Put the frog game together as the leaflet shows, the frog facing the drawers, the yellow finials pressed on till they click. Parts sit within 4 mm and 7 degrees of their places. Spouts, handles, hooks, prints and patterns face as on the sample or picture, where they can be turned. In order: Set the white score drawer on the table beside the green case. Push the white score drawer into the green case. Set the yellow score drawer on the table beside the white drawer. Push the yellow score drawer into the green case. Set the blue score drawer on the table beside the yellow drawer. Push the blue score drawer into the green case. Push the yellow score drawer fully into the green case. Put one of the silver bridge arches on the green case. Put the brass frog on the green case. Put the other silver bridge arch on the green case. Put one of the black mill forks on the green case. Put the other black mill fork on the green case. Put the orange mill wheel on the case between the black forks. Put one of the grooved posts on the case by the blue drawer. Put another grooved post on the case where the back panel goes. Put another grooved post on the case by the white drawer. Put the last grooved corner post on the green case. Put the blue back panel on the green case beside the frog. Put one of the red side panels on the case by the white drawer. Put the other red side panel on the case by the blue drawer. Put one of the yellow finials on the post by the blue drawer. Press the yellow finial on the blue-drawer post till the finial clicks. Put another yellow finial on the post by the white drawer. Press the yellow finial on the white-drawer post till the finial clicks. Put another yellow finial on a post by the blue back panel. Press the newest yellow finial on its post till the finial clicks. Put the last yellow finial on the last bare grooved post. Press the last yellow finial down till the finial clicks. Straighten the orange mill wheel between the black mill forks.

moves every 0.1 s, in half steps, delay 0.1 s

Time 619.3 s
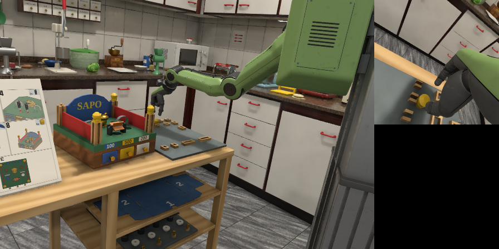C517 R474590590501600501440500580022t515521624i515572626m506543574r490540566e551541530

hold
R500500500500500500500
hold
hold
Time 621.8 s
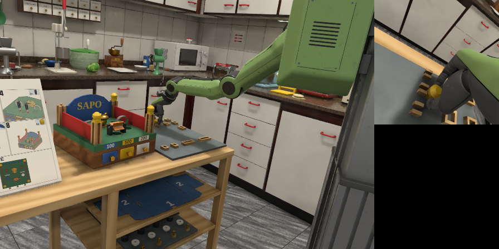C517 R475602589500600500439500579011t515527625i515563625m506543574r490540566e549540529

Rm500500497r500500497
Ri502485495m500500497r500500497
Rm500500497
Rm500500497r500500497
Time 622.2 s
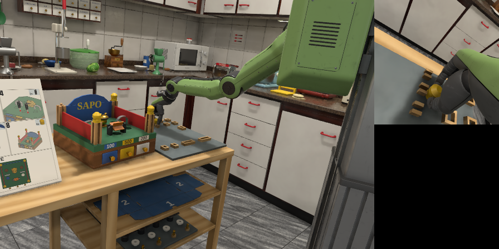C517 R475602589500600500439500579008t515529624i517561625m506544570r490540562e549540529

hold
R500496497m500500497r500501497
R499480499
R496464498m500500497r500501498
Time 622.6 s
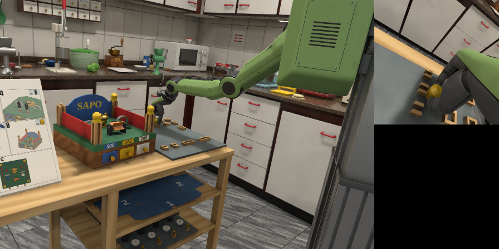C517 R475602589500600500439500579008t515529624i516561625m506544567r490541558e550540529

R483448494501498499500
R468440486500494500500
R449430476500488500500m500501498r500501499
R440426470500484500500
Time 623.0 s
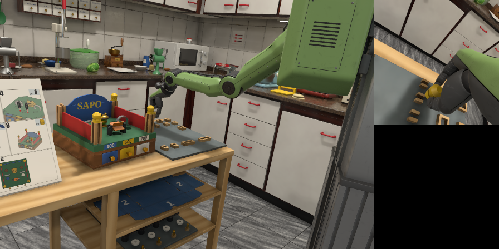C517 R471592588500600500438500578008t515529624i516561625m506544564r490542557e549539529

R436422469500484500500
R439422466501484501500
R441420465501482501500
R442422463501482501500
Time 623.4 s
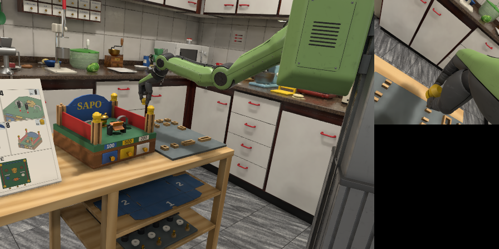C517 R458575581500600501429499570009t515529624i516561625m506545562r490543556e540532527

R449426465501484501500
R456434467503484500500
R464442473503486500500
R471456477501490501500
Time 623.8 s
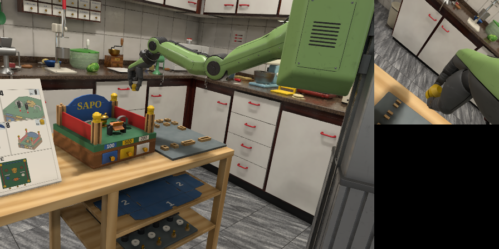C517 R447559574499600503421497561009t515529624i516561625m506545562r490543556e531523525

R484476485501494501500
hold
R499500499
R500500500
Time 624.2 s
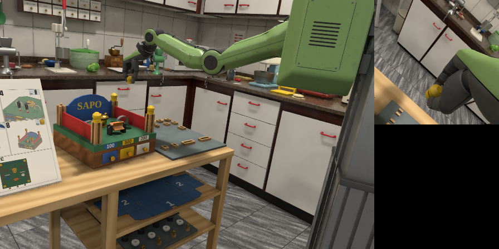C517 R443553571498600504418496556009t515529624i516561625m506545562r490543556e529520524

B500500501
B501500509
B502500524
R497500497 B503500540
B505500553
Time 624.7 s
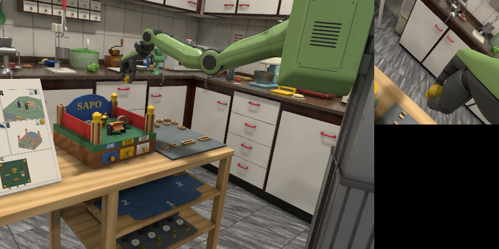C517 R439553567498600503416496554009t515529624i516561625m506545562r490543556e526520522

R497500497 B506500563
B506500568
R499500498 B506500569
B506500565
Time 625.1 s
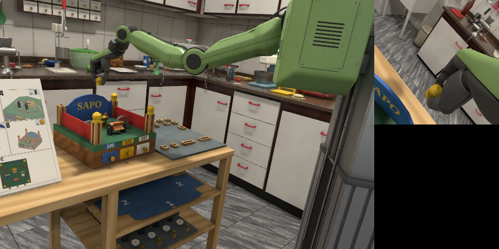C517 R415553537497600503408497538009t515529624i516561625m506545562r490543556e509520509

B505500557
R501500502 B504500546
B502500531
R503500503500500500500 B501500515
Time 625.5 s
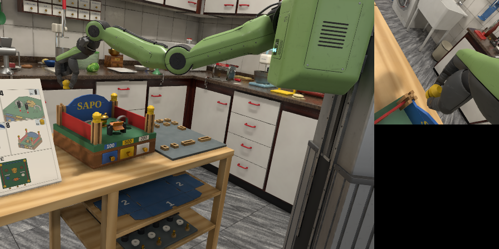C517 R398553504497600502402497521009t515529624i516561625m506545562r490543556e496520493

R504498505
hold
hold
Rt503516495r500501500
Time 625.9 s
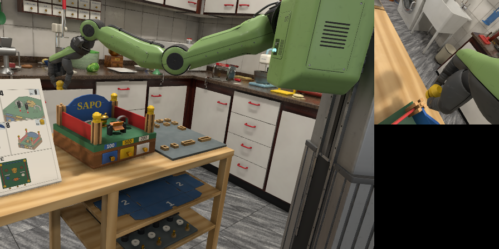C517 R397553500497600503402497519009t515529624i516561625m506545562r490543556e494520491

hold
R499500498
hold
hold
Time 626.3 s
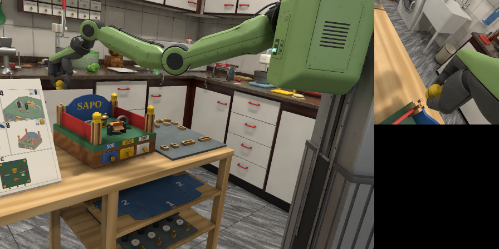C517 R397553500497600502402497519008t517530624i516561625m506545562r490543556e494520491

R502518506500502500500
R504538511499504498500
R504546511
R500538506
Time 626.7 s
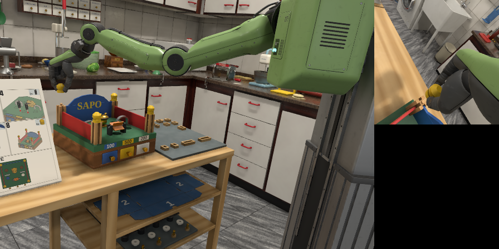C517 R397557501498600502402497520008t517530624i516561625m506545562r490544556e495521492

R501532502
R500524500
R500514500
hold
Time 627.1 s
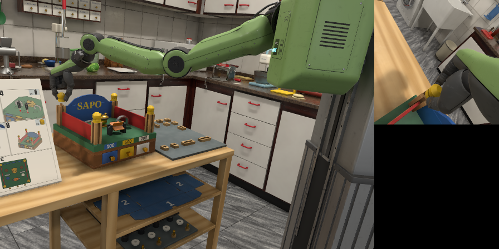C517 R397564502498600502402497520008t517530624i516561625m506545562r490544556e495522492

hold
hold
R502502499501498504500
R502504499504498505500t500516495
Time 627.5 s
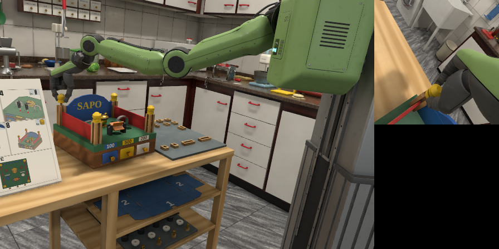C517 R397565502497600502402497520008t517530624i516561625m506545562r490544556e495522492

R500506500
R498504501
R499506498500500500500
R499508498
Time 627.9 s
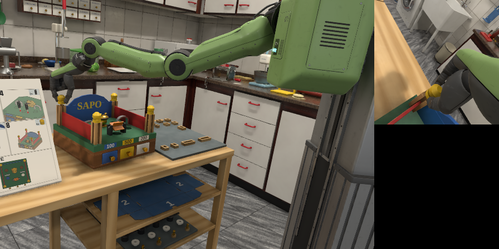C517 R397566502495600503402495519008t516530624i516561625m506545562r490544556e496524492

hold
hold
R502498499
hold
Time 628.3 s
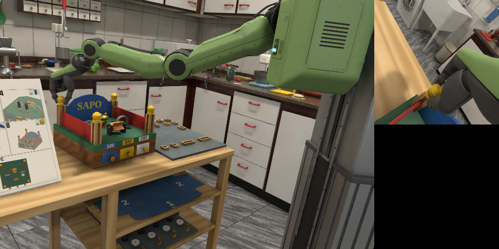C517 R397567502496600503402495519008t516530624i516561625m506545562r490544556e496524492

hold
R500504500
R500506500498502501500
R502504499
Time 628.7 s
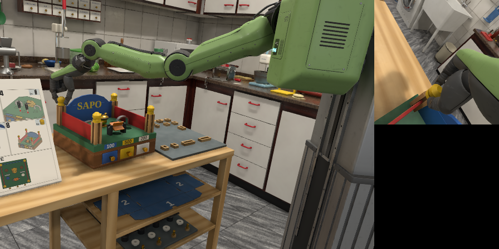C517 R397568502495600503402495519008t516530624i516561625m506545562r490544556e496524492

hold
hold
R500502500t501511497i501488497
R500500500t500504499i500496499
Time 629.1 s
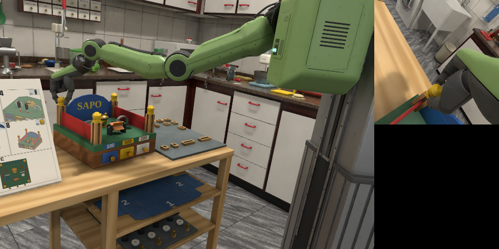C517 R397568502495600503402495520008t515530624i516562625m506545562r490544556e497525492

Rt500499500i500501500
Rt500498500i500502500
Rt500497500i500503500
Rt500496500i500503500
Rt500495500i500506499m500499505r500498504
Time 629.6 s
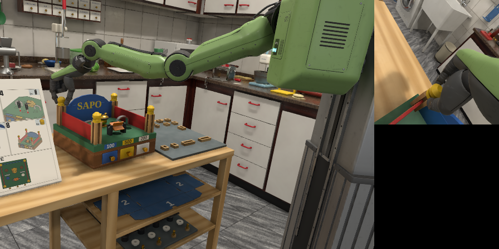C517 R397568502495600503402495520012t515528624i515565626m506545562r490544556e497525492

Ri500505500m500499506r500497506
Ri500504500m500500506r500497507
Rm500500506r500499505
Rm500500506r500500504
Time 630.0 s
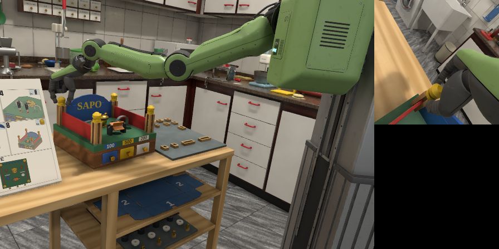C517 R397568502495600503402495520019t515523624i515570625m506544568r490540562e497525492

Rm500499504
Rm500500502
Rr500500501
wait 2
R500494500
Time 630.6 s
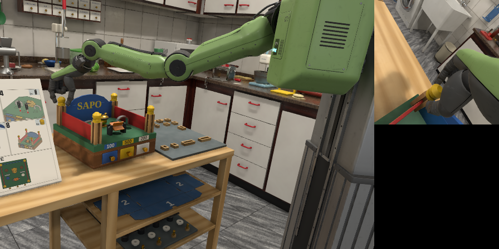C517 R397568502495600503402495520020t515523624i515571625m506543574r490540566e497525492

R500482500e502484499
R500466500e500468500
R500454500e500460500
R502452499e500462500
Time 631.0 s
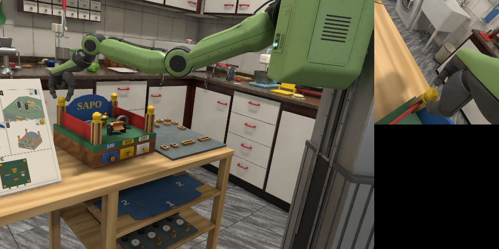C517 R397562502495600503402495520020t515523624i515571625m506543574r490540566e497521492

R502460499e502462499
R500476500e502464499
Re502478499
hold
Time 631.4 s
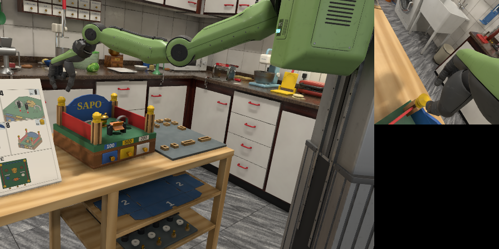C517 R397555502495600503402495520020t515523624i515571625m506543574r490540566e497513492

hold
hold
hold
R502490499499502503500
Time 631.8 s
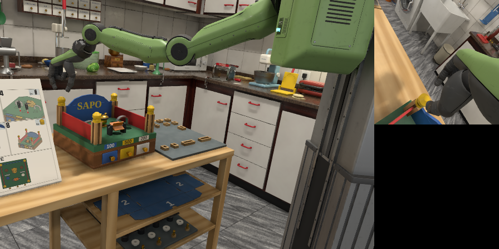C517 R397555502495600502402495520020t515523624i515571625m506543574r490540566e497512492

R502486499497504503500
R503502501496506501500
R503520501494506502500
R503520501
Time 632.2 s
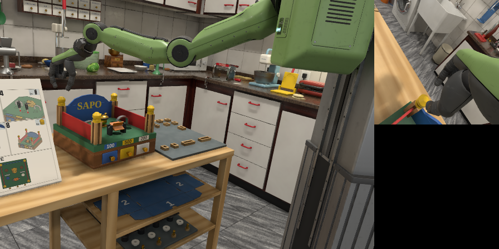C517 R398555502494600500403494524020t515523624i515571625m506543574r490540566e497513492

R501508502499502503500
hold
hold
Rt500500501i500501500
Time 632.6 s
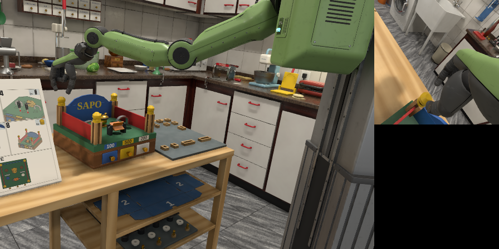C517 R398557502492600499403493525020t515523624i515571625m506543574r490540566e498515492

Rt515507501i500511500m499500505r500500501
Rt539524493i500532497m498511532r500499516
Rt550544478i507557483m496554551r497525548
Rt536558462i508557473m498598529r493577546
Rt502560455i509535479m500596493r493598516
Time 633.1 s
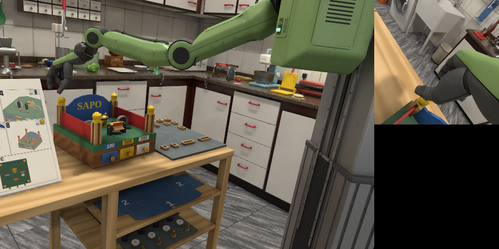C517 R398557502492600499403493525022t554544618i516605622m504556610r490541588e498515492

Rt488539470i506513489r496573487
Rt489517486i504505495m501511492
Rt496502499i498492507m500492507r500510492
Rt498487509i491463524m499451521r501481512
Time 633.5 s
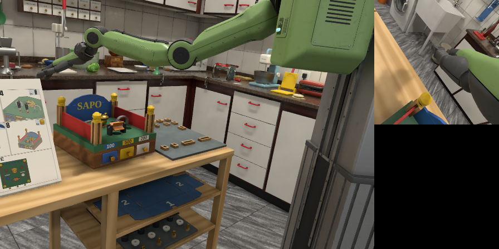C517 R398557502492600500403493525029t559601575i526641600m504650606r483638604e498515492

Rt490472513i491430528m500411499r504433515
Rt478460509i496421514m502413465r507405482
Rt469457497i499446502m503448449r506429452
Rt476469495i500477497r504469451
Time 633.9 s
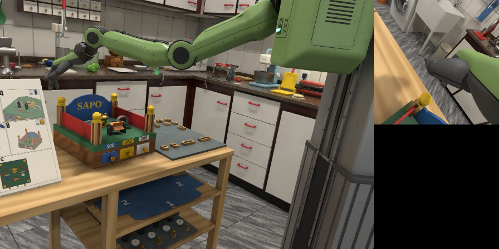C517 R398557502492600500403493525000t547576588i517576629m504559609r486571616e498515492

Rt487484495i499495499
Rt494494497i500498499r500499492
Rt497498497i501495498
R500510500t498498498
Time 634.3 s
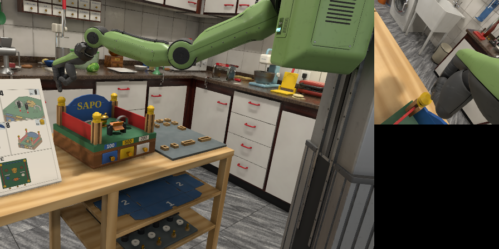C517 R398557502492600500403493525000t523546582i516552626m506544575r490540567e498515492

R500522500499500498500i501496499
R502522499
R500514500i500497499
R501514502501498497500i499500500
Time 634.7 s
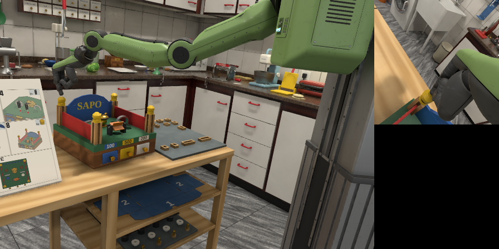C517 R398560502493600499403494525000t521544580i518547624m506544575r490540566e498515492

R503518501i500499500
R504528501501500496500
R507536502i500502501
R507536502500500494500i499505502
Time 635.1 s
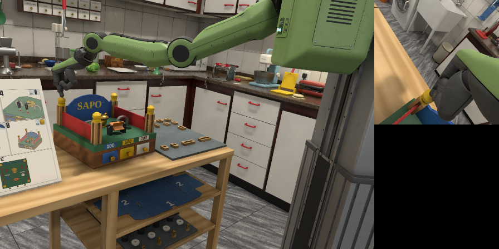C517 R398561502493600500403494524000t521544580i518544623m506544575r490540566e497513492

Ri499505502
hold
Ri499505502
Ri499507502
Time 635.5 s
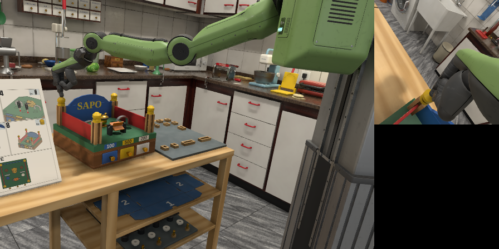C517 R397561502493600500403494524000t521544580i518545623m506544575r490540566e497512492

R506526504501500496500
R504514505499500498500
R501504504
R501494502500500500500i498507502
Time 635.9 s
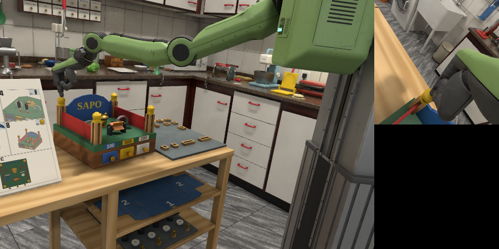C517 R398561502493600500403494524000t521544580i518546624m506544575r490540566e497513492

R501484502
R501476502
Ri500499500
R500494500
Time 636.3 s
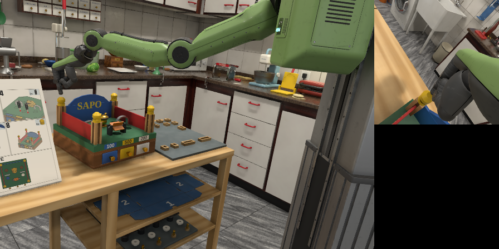C517 R398559502493600500403494525000t521544580i517549625m506544575r490540566e498514492

hold
R500500500
hold
hold
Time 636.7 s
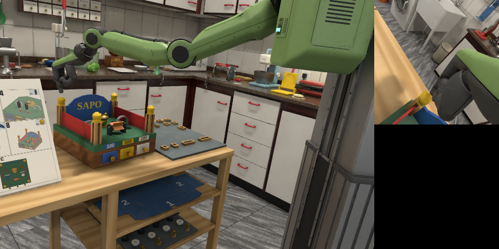C517 R398558502493600500403494525000t521544580i517548625m506544575r490540566e498514492

Rt499500508i499509502
Rt498492529i498527504
Rt496468543i498545502
Rt495449533i499547497
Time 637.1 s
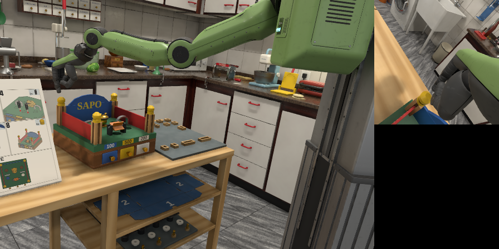C517 R398558502493600500403494525000t520541600i515566628m506544575r490540566e498514492

Rt496455514i500531495
Rt498472499
hold
hold
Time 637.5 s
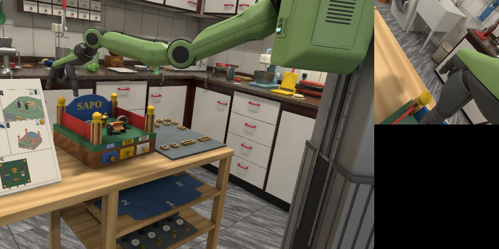C517 R398558502493600500403494525069t515491624i515605624m506544575r490540566e498514492

hold
hold
R504484507498506501500t500511502i500495502
R511472513494512502500t500518502i500489502
R521480525491520503500t500516501i500489501
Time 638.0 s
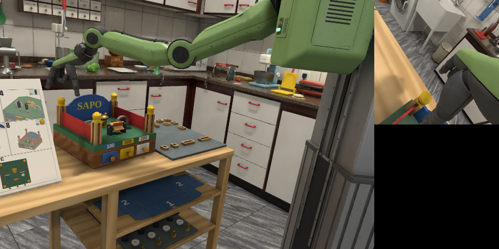C517 R398557503493600499404494526069t515490623i515604624m506544575r490540566e498515492

R529494530489526504500t500511500i500488500
R535500535487528505500t500511500i500490500
R536498536487530505500t500512500i500489500
R539500533485532505500t500506500i500489500
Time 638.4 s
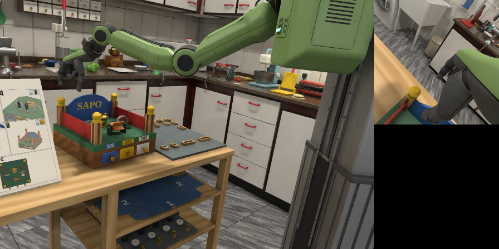C517 R403554509489599493410493543042t515509625i515588626m506544575r490540566e503521497

R543500532485532505500t500503500i500491500
R544500529487530506500t500502500i500495500
R543498528487528506500i500497500
R541500522487526506500t500500499i500497500
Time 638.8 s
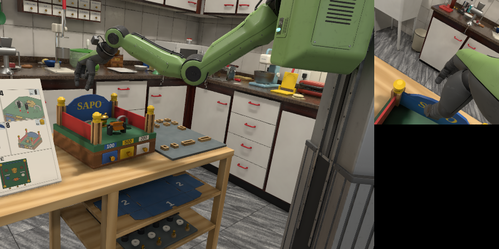C517 R412554516482597485423495564029t515516625i515577626m506544575r490540566e511528502

R540500518490524508500t500506499i500492499m500500498r500500499
R534502514491520505500t500501500i500500499m500500499r500501500
R529500511493516504500i500502500r500501500
R517500507497510503500m500500501r500500501
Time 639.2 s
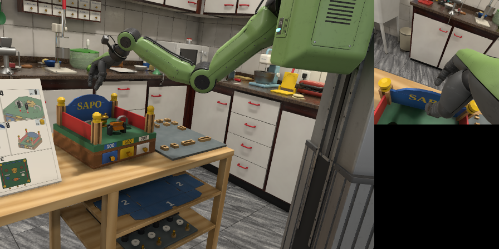C517 R420554520474595482436497577023t515520624i515572625m506544573r490540566e519534507

hold
hold
hold
hold
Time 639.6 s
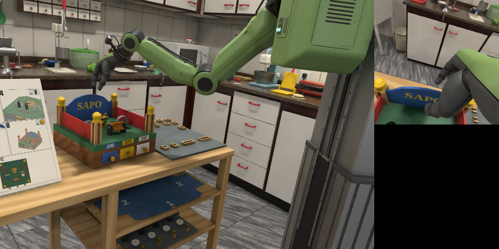C517 R422554521472594481439498580026t515518624i515576626m506544574r490540567e521535508

hold
R500500500500500500500 B491500505
B477500515
R506496498 B462499525
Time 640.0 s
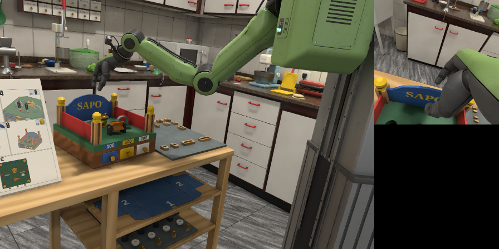C517 R423555519473594481439498579026t515518624i515576626m506544574r490540567e522535507

B451499533
R507494496 B445498536
R502498499 B445498536
B450498532
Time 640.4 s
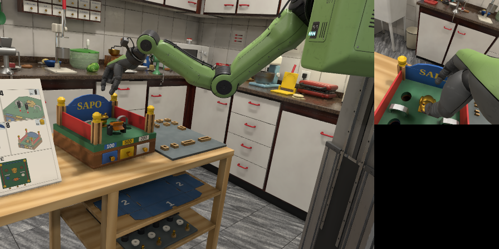C517 R438553503474594478431498572026t515518624i515576626m506544574r490540567e535535502

B459499525
B473499517
R498504500 B489500507
hold
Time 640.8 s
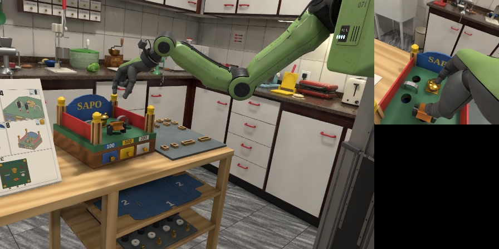C517 R450553494475594476426498567026t515518624i515576626m506544574r490540567e548535499

hold
hold
hold
hold
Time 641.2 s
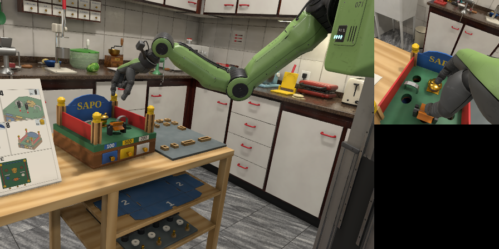C517 R449554494476594477426498568026t515518624i515576626m506544574r490540567e549535499

R500498500
hold
hold
hold
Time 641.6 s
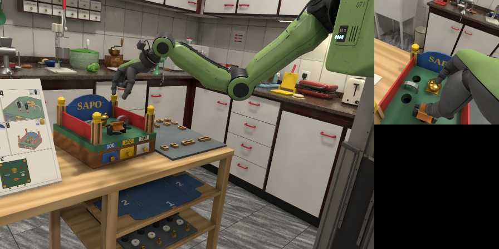C517 R449554494476594477426498568026t515518624i515576626m506544574r490540567e548535499

R502528500t500499500i500501500
R498560500498498500500
R496580501
R498580500498498500500
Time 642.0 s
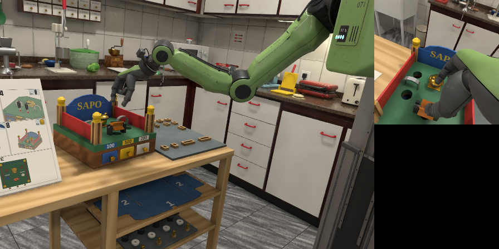C517 R449562494476594476426498567027t515518624i515576626m506544574r490540567e550536499

R500574500498498500500
R500562500498498500500
R502550502
R500536502
